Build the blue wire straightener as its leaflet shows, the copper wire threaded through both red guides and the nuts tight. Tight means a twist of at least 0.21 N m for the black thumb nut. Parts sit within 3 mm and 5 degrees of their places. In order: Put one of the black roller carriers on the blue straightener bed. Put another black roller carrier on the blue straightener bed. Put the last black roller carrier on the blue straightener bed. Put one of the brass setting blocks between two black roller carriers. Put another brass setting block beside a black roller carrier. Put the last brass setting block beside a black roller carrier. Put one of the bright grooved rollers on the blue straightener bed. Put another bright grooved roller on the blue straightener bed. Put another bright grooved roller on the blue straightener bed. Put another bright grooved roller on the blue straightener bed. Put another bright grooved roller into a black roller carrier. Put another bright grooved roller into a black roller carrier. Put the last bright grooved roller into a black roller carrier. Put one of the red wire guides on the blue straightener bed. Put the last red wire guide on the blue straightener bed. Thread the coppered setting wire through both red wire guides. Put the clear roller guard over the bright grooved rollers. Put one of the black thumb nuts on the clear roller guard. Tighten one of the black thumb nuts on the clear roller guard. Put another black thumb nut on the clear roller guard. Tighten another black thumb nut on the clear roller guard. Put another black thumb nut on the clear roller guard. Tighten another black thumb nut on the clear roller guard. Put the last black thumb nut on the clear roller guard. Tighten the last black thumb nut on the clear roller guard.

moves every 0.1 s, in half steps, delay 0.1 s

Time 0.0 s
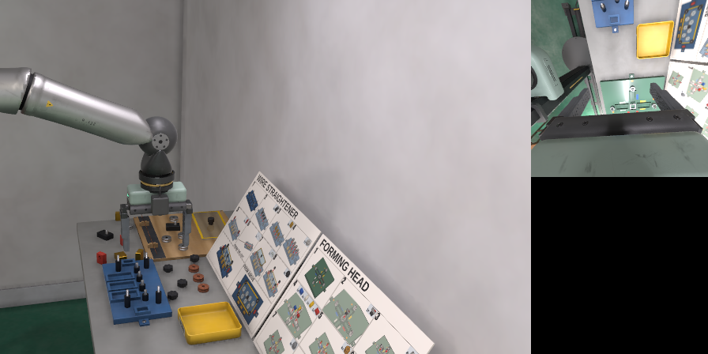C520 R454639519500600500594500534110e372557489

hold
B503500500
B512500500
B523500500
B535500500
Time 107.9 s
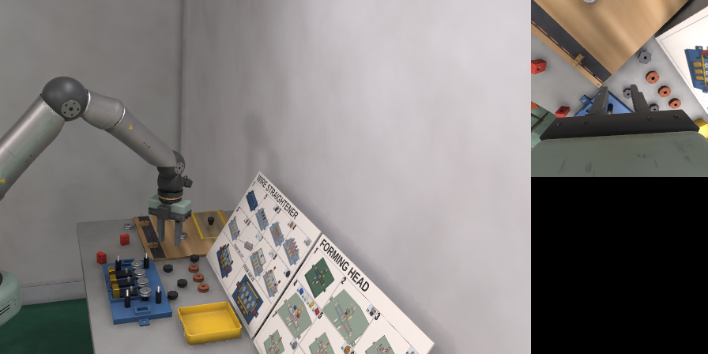C520 R445689627500600500596500472040e394579573

R513500625501448498500
R512504611501450498500e533560557
R511512589502458501500
R509524560502466501500
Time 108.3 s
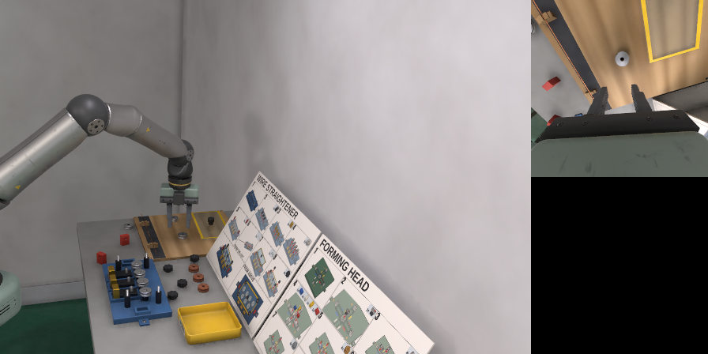C520 R448689651500600499600500508043e402592587

R503532534501472498500
R501532513501480498500
hold
R500504500
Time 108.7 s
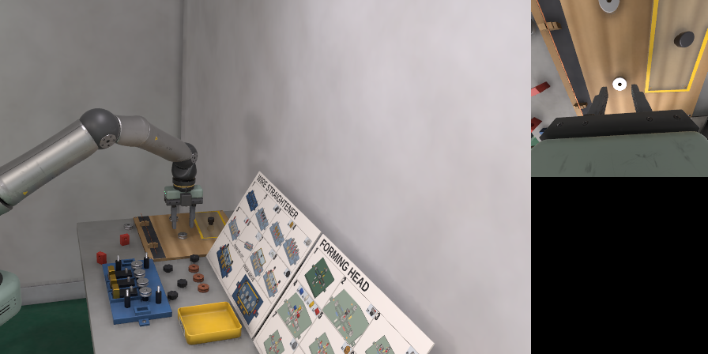C520 R449695663500600500594500534043e406600593

hold
hold
R500510500
R500520500
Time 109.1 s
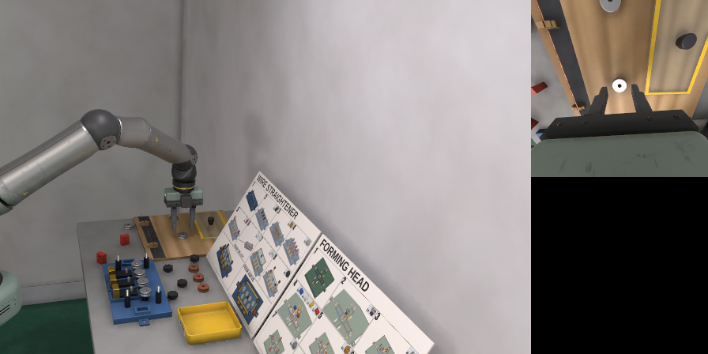C520 R449696663500600500594500534043e406600593

R502528501
R502528501
R500522500
R501514498
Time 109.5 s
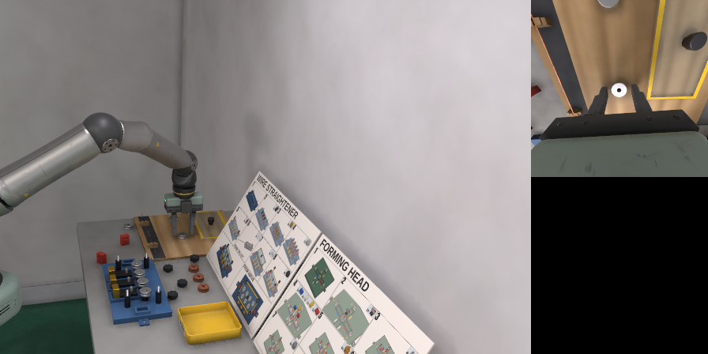C520 R449701663500600500594500534043e407603594

R500506500
R500502500
hold
R500500500500500500472
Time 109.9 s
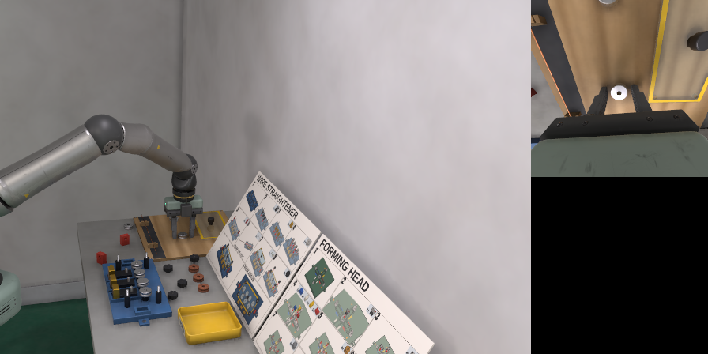C520 R449703663500600500594500534043e407604594

hold
hold
hold
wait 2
R500480500500504500500
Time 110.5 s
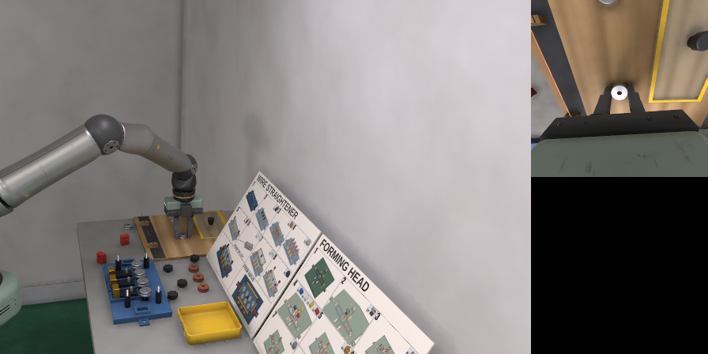C520 R449703663500600500594500534028e407604594

R499460497500512500500
R494442484500530500500
R488438467500546500500
R476450442500552500500
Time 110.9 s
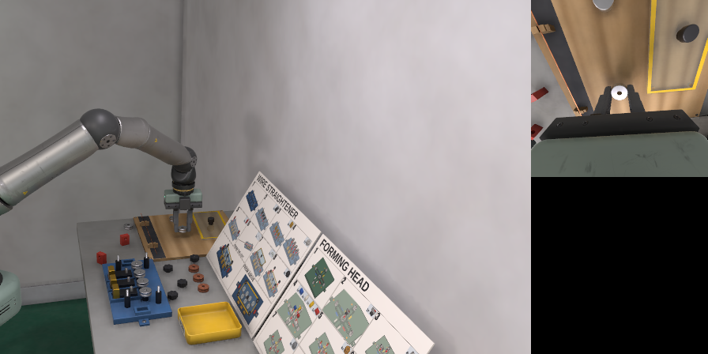C520 R449696662500600500597500522028e405598592

R468470422499554502500
R462486404499556502500e460436444
R457496395499556502500e457438443
R456500393500556500500e450440449
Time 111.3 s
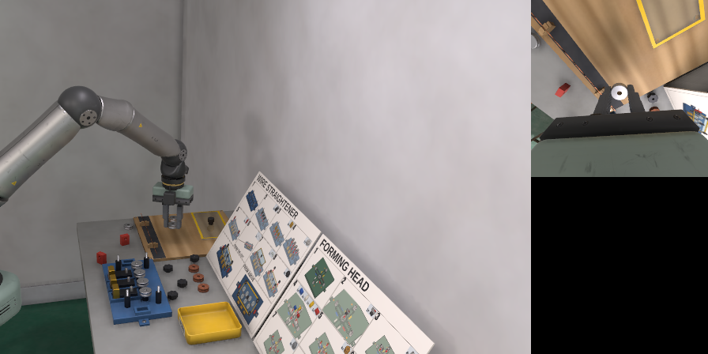C520 R442688645500600500598500481028e396583582

R457500391500556500500
R457500391499556502500
R457500391499556502500
R456500393497556501500
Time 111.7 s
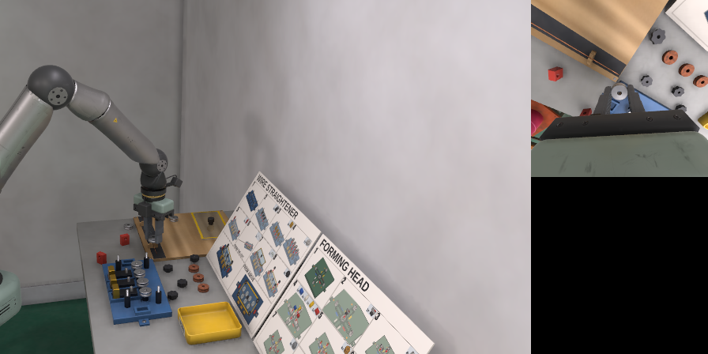C520 R432688621500600501580500440028e384571571

R456500397497554501500
R466504414499548502500
R475510435500538500500
R485520463500530500500
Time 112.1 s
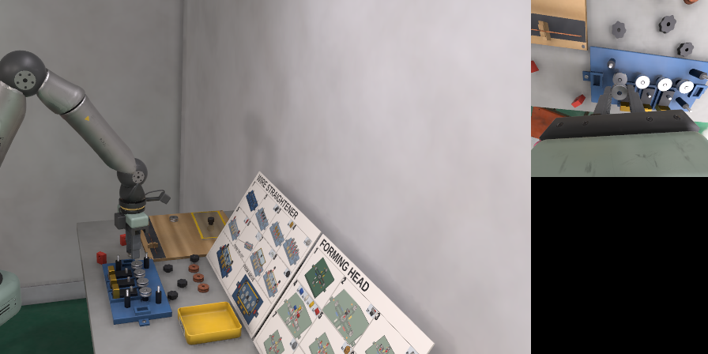C520 R423689599500600500550500413028e372564565

R492526484499522502500
R499518493497512501500
hold
R500500500
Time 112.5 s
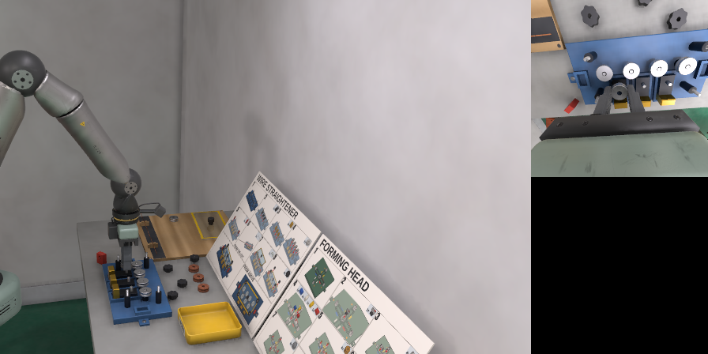C520 R421693593499600500534500406028e372564565

hold
hold
R500502500
R500508500503500499500
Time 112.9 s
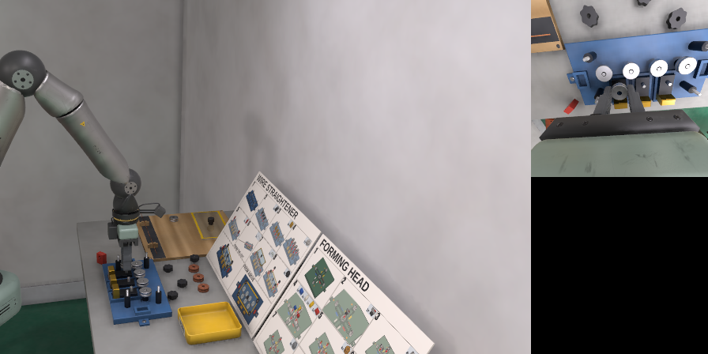C520 R421693593500600499534499406028e372564565

R500510500
R500508500
R500508500
R500508500
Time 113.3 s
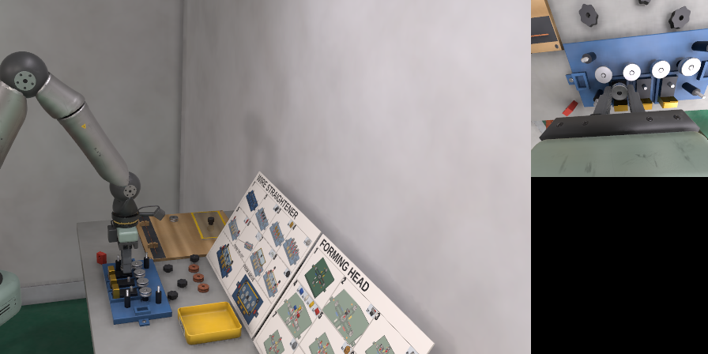C520 R421695593500600500534500406028e374564565

R500508500
R500510500
R500510500
R500508500
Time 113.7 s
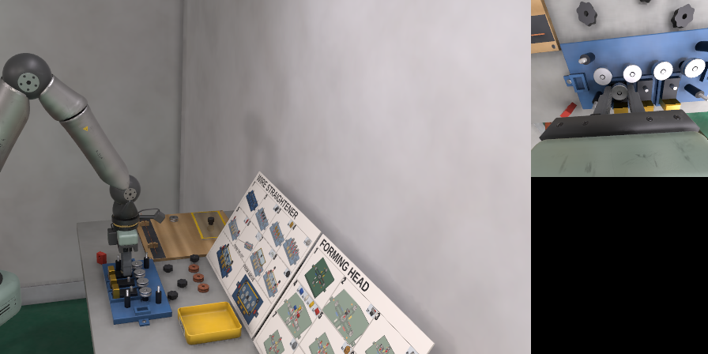C520 R421697593500600500534500406028e375565566

hold
hold
R500500500
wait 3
R500500500500500500514
R500500500500500500509
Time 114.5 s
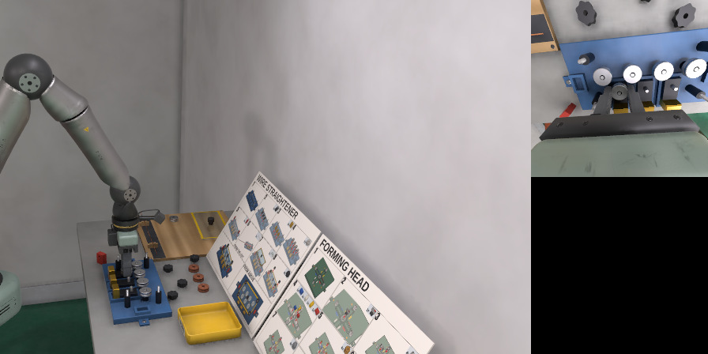C520 R421698593500600500534500406028e376565566

hold
hold
R500494500
R500478500
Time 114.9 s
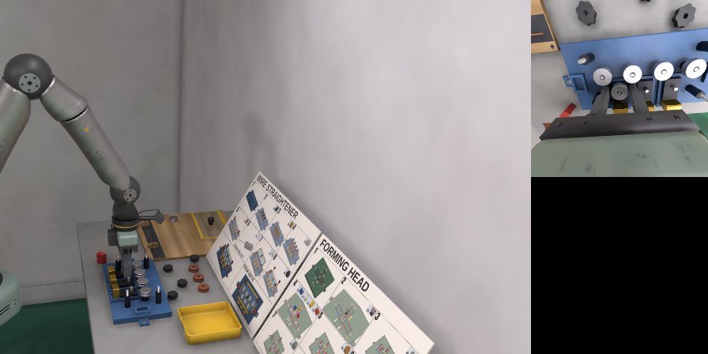C520 R421698593500600500534500406037e376565566

R500468504
R498472516
R493482538500504500500
R486492570500506500500
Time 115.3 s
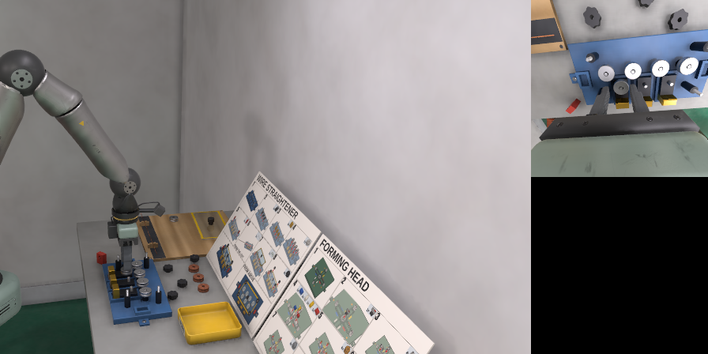C520 R421692595500600500534500406037e371563565

R479498597499508502503
R476502614499510502500
R477500618500510500500
R475500622501510498500
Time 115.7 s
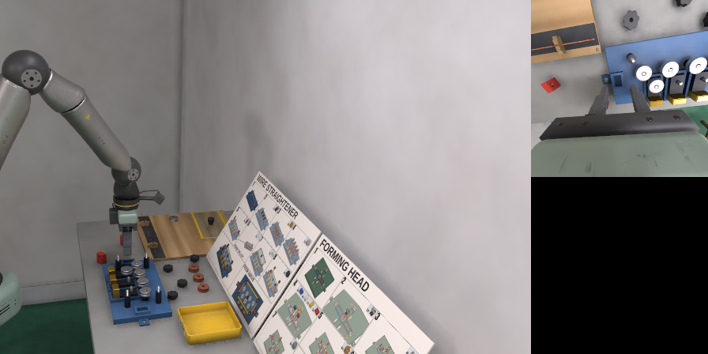C520 R417691615500600500528500404040e372565574

R475500622500510500500
R475500622500508500500e512526559
R475500622502508501500
R475500622502510501500
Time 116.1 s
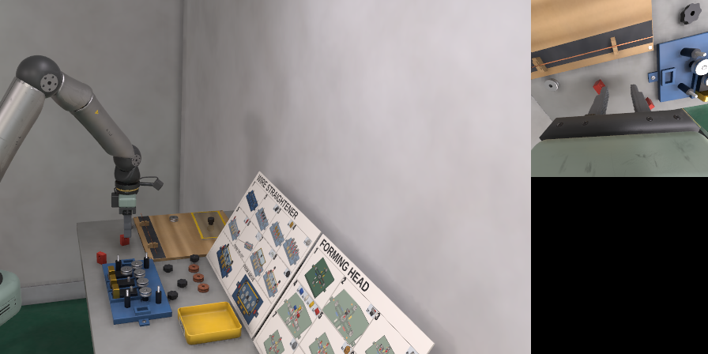C520 R412691638500600499521499402040e374570588

R477502618501510498503
R477500612501508498500
R479504597502508501500
R487514568502506501500
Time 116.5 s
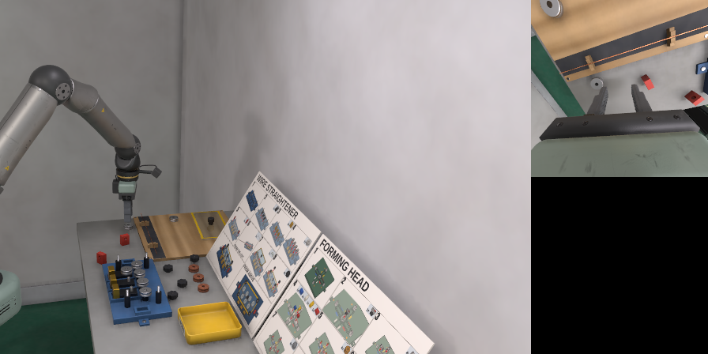C520 R406691668500600499514499401043e374578603

R493524538501504498500
R496532514501504498500
R498532504
R501518498
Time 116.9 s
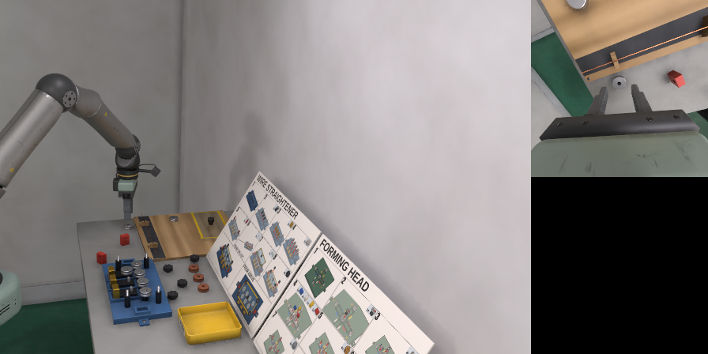C520 R404696679500600500509500400043e375584611

R500504500
hold
hold
R500510500
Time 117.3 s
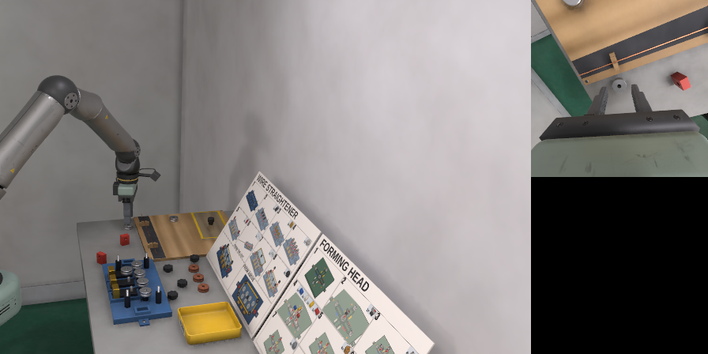C520 R404698678500600500509500400043e375585612

R500520500
R500528500499502502500e513514505
R500528500
R502522501
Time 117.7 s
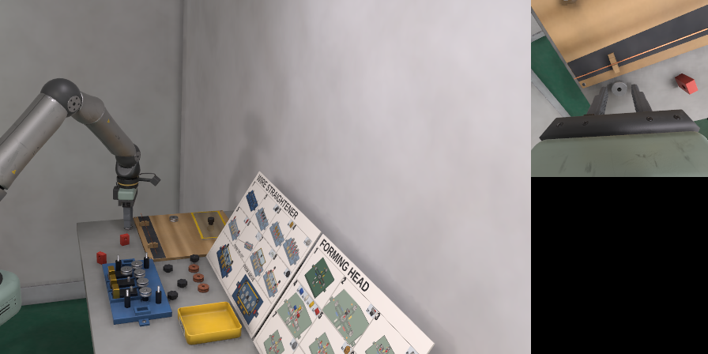C520 R404703678500600500508500400043e377587613

R499514502
hold
hold
R498500499500500500472
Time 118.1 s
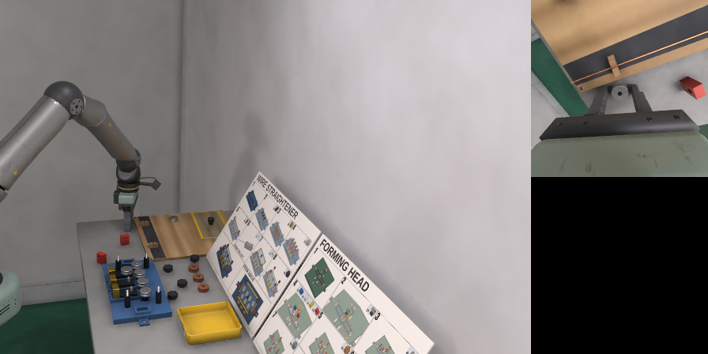C520 R404706679500600500508500400043e378589614

hold
R500500500
hold
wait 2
R501478498500498500500
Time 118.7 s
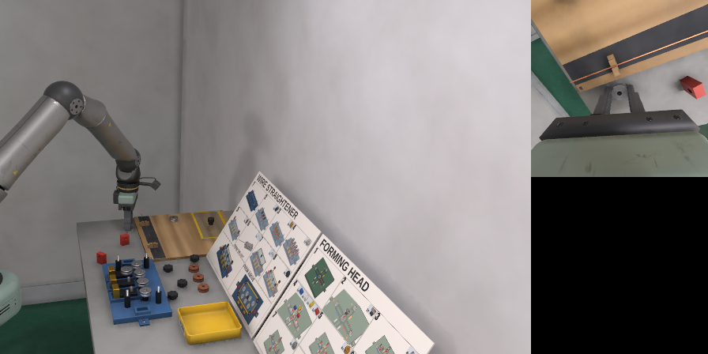C520 R404706679500600500508500400028e377589614

R502456494
R504438480500496500500
R510434461500494500500
R516450431500492500500
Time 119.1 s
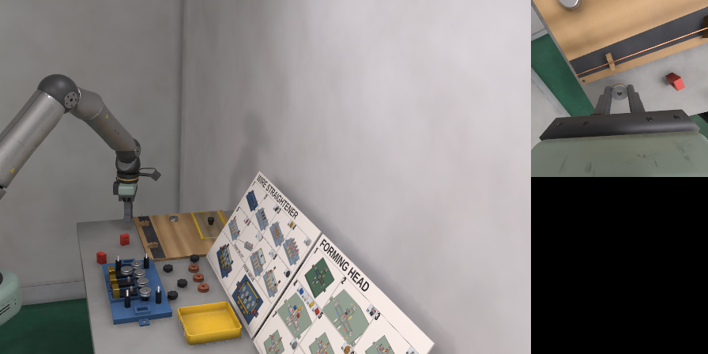C520 R404695676500600500511500401028e376584610

R520474404500492500500
R525490387500492500500
R527498379499492502500e504464428
R527500379499492502500e503470430
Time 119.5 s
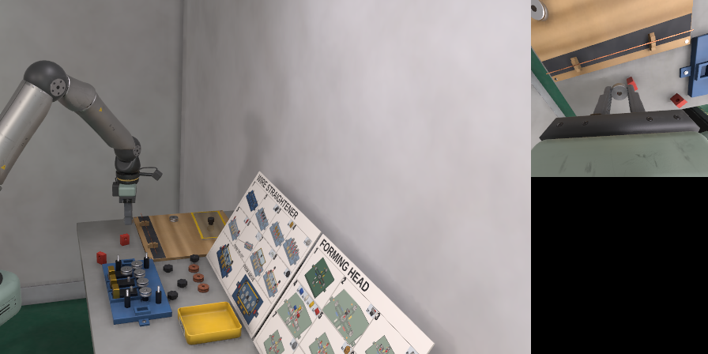C520 R409690653500600501517501401028e374574596

R529500378500492500500e495472433
R527500379498492499500e492476436
R527500379498492499500
R527500377499492502500
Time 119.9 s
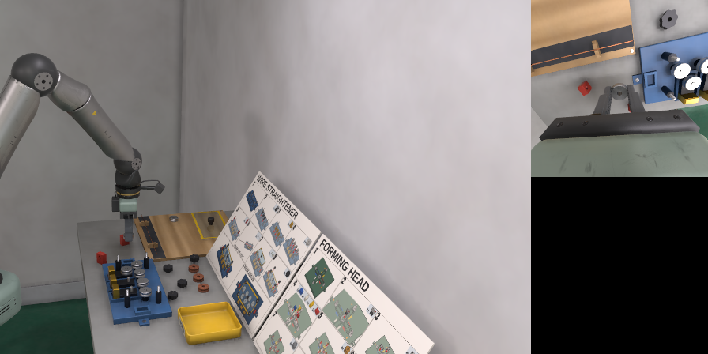C520 R415690626500600500523500403028e374567580

R527498377499492502500
R527500379498492499500
R528500382498492499500
R525500393500492500500
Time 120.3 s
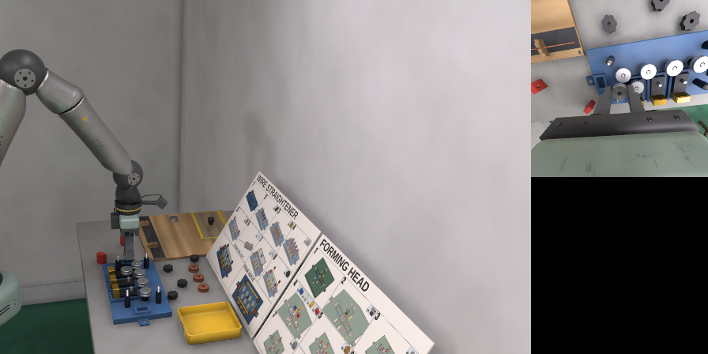C520 R421690599500600500530500404028e371564568

R519502413500494500500
R512510446498496499500
R506520474
R504516491
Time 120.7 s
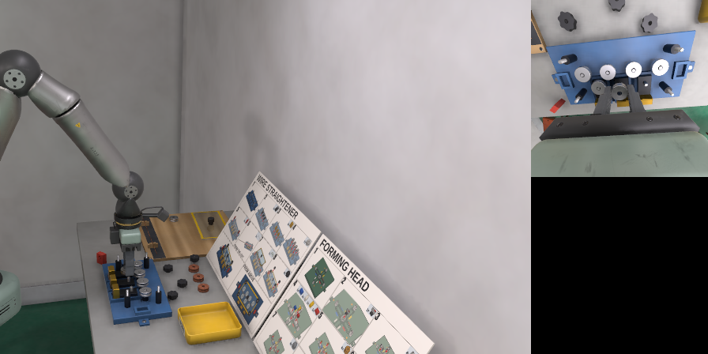C520 R425692583500600500534500406028e371563561

hold
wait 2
R500500500
R500504500500498500500
R500508500
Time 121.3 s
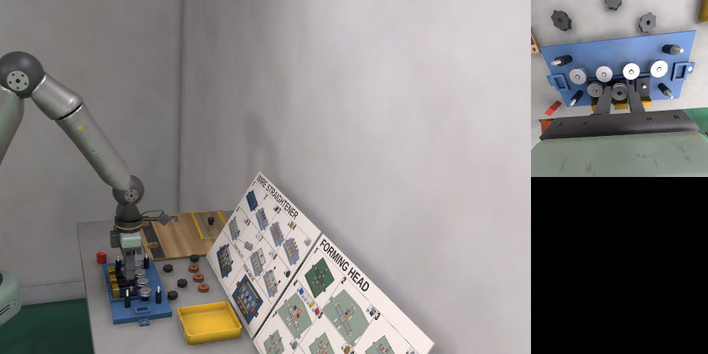C520 R425693582500600500534500406028e373564561

R500510500
R500508500
R499508502
R500510500
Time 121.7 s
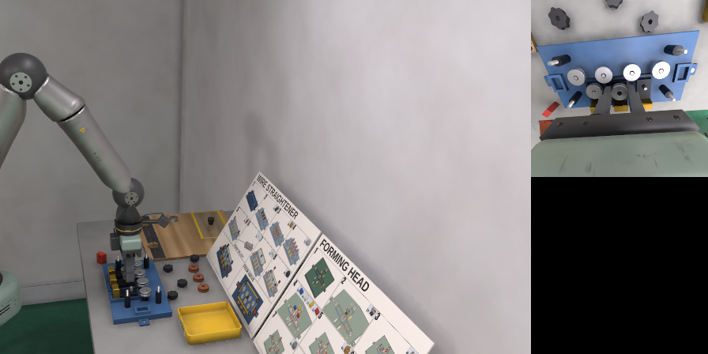C520 R425695582500600500534500406028e374564561

R500510500
R500508500
R500508500
R500506500
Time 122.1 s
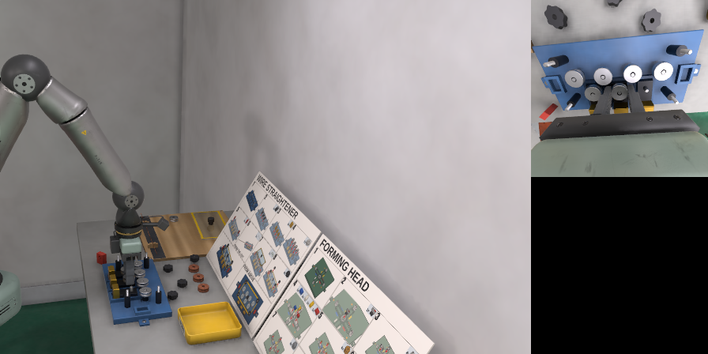C520 R425697582500600500534500406028e376565562

hold
hold
R500500500
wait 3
R500500500500500500514
R500500500500500500509
hold
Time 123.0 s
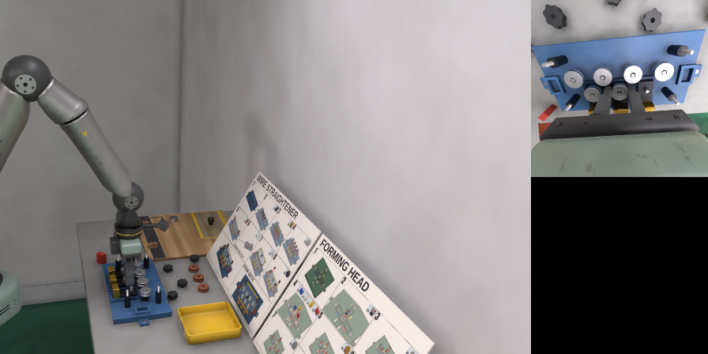C520 R425698582500600500534500406029e376566562

hold
R500494500
R500476500
R500460504500496500500
